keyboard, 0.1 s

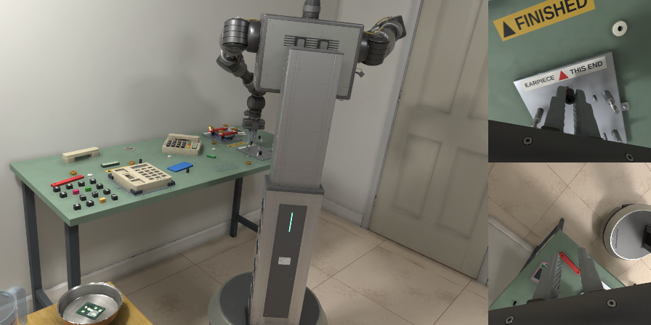R 546 377 2124, 0 100 0, 18 0 -98, 23. L 105 644 2065, -1 100 0, 97 0 25, 12. Base. Camera 692, 4 35 94, 99 -10 0

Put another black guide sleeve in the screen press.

L> a1 f2 s1 x5
